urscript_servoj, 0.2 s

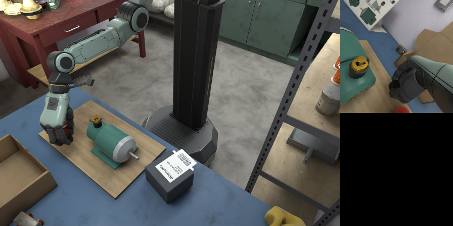R joints -2 32 58 19 -57 -33, 768 98 74, 1 0 -100, 87 49 1, 22, tips 19 34 148, 30 75 150, 8 76 149, -13 49 71. Torso joints 789. Base. Camera 976 764 771, -54 -47 -70, -66 75 0
servoj([-0.0347, 0.5618, 1.0092, 0.3349, -1.0013, -0.5779])
rq_move(206)
set_thumb([0.019, 0.034, 0.148])
set_index([0.030, 0.075, 0.150])
set_middle([0.008, 0.076, 0.149])
set_ring([-0.013, 0.049, 0.071])
set_torso([0.789])
set_base([0.000, 0.000, 0.0000])

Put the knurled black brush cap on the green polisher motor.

servoj([-0.0205, 0.5786, 1.0613, 0.3929, -1.1178, -0.6908])
rq_move(239)
set_thumb([0.021, 0.057, 0.141])
set_index([0.029, 0.064, 0.146])
set_middle([0.008, 0.065, 0.145])
set_ring([-0.013, 0.050, 0.069])
set_base([0.000, 0.000, -0.0001])
